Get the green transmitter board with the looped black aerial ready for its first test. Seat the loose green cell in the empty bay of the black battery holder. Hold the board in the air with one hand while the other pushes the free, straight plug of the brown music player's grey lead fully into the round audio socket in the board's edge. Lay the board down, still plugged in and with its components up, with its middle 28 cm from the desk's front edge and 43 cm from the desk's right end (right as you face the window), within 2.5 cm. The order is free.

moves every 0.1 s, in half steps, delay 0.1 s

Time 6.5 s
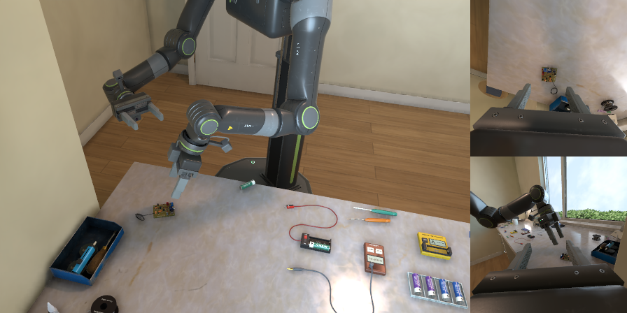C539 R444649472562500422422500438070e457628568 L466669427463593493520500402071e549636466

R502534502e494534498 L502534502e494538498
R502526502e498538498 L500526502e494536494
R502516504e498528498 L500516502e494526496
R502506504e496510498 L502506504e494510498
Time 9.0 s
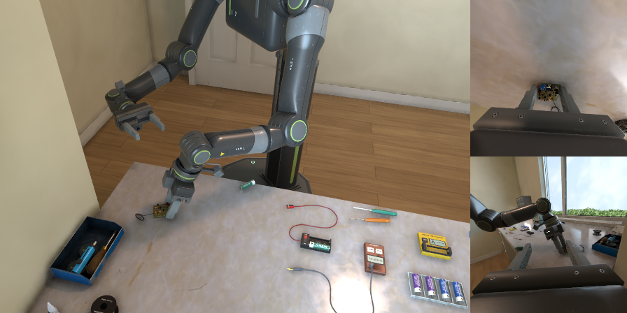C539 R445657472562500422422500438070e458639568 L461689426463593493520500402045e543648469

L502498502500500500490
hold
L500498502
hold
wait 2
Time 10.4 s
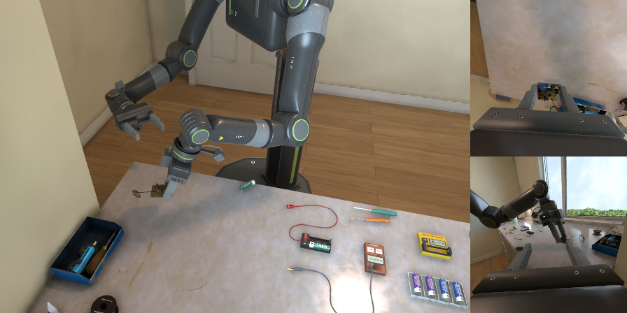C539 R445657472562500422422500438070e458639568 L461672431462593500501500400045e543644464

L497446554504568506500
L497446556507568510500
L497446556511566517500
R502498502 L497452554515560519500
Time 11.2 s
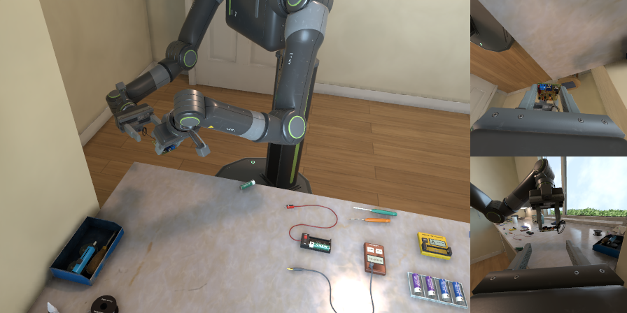C539 R446657470562500422422500438070e458639567 L459655452465583543423501436045e538639458

R536498456500500502500 L498512508
R536498458
R530498469 L502498502498500500500
R519498481502500500460
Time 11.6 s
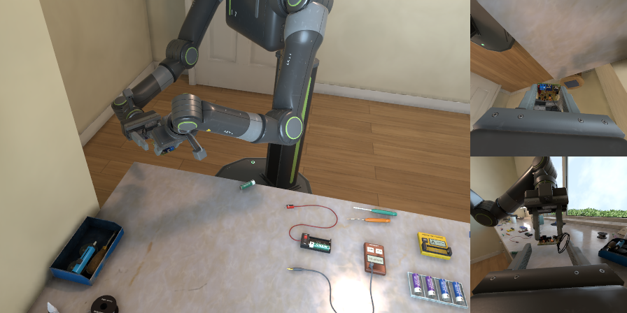C539 R454657459562500422422500438070e460633560 L458657454465583544422501438045e538640460

R510498495502500500460
R504496502500500500460
hold
R502496506500500500460
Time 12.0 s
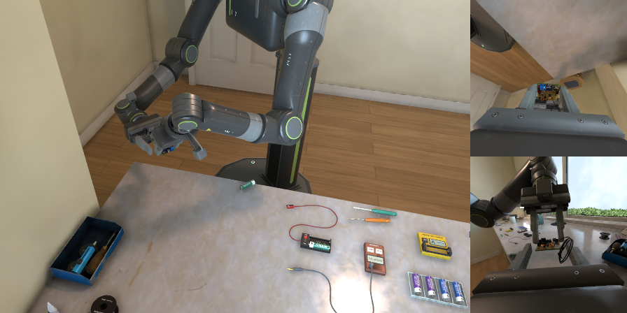C539 R456657456562500422422500438062e460631557 L458657454466583544422500438045e538640460

R502496506500500500460 L500498502
R502496504500500500490
R502496504498500500490
R504496506498500502490
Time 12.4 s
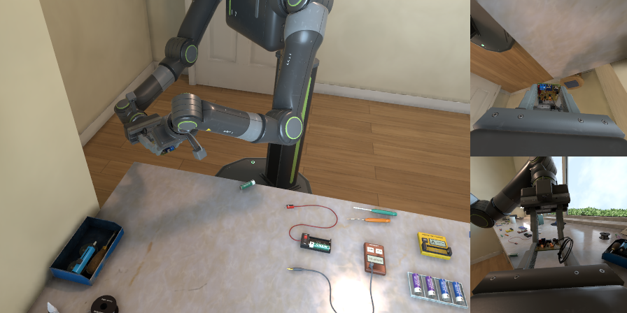C539 R456657456562500422422500438045e460631557 L458657454466583544422501438045e537640460

R504496506
R504496506500500500500
hold
hold
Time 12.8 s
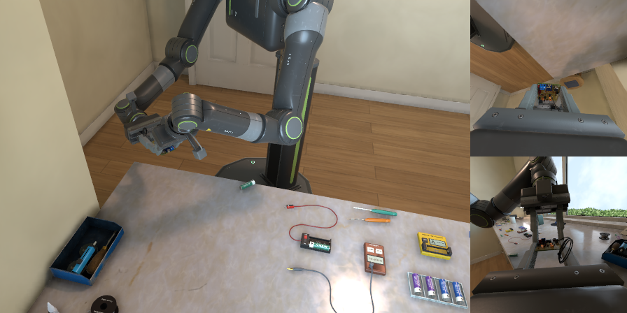C539 R456657456562500422422500438045e460631557 L458657454465583544422500438045e538640460

hold
L500498502500500500519
hold
hold
hold
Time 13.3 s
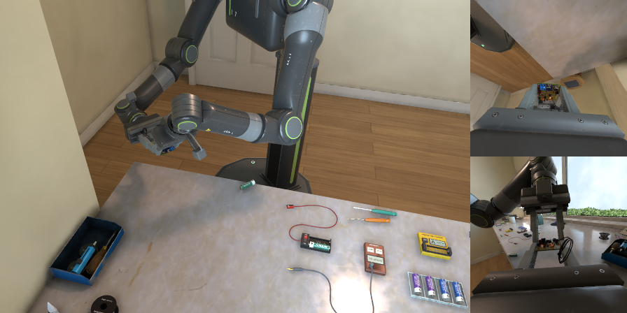C539 R456657456562500422422500438045e460631557 L458657454466583544422500438052e537640460

hold
hold
L506494498
L510486491
L521478479498498500500
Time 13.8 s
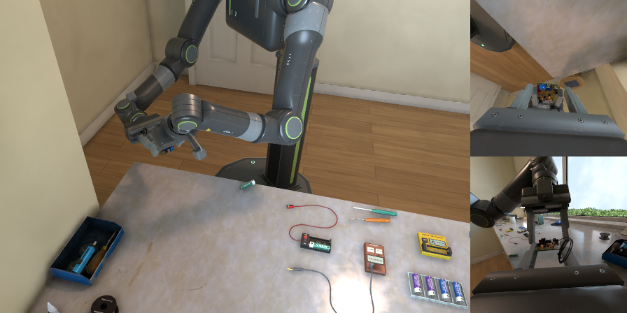C539 R456657456562500422422500438045e460631557 L458657454466583544422501438064e538640460

L532470470498496500500
L542476468492488498496
L549492478482474493500
L557510491475462489491
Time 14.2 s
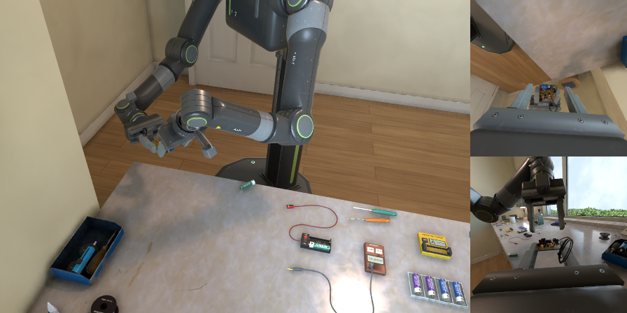C539 R456657456562500422422500438045e460631557 L465652447464584540425499434064e545636454

L562524499469452484500
L568532505473444487493
L572534510480438491500
L579538512488436493493
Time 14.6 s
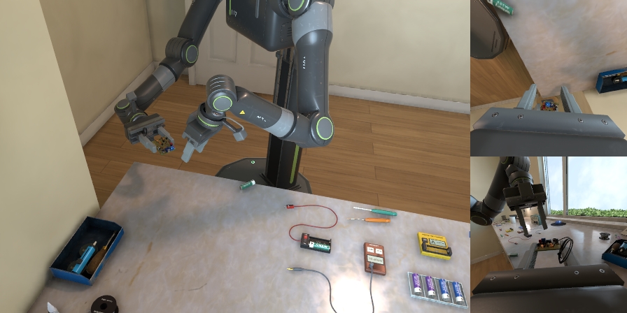C539 R456657457562500422422500438045e460631557 L478657446465593508452489413048e560641459

L583540514496434496500
L585540516502434500495
L585540518508434506500
L587540518514436509500
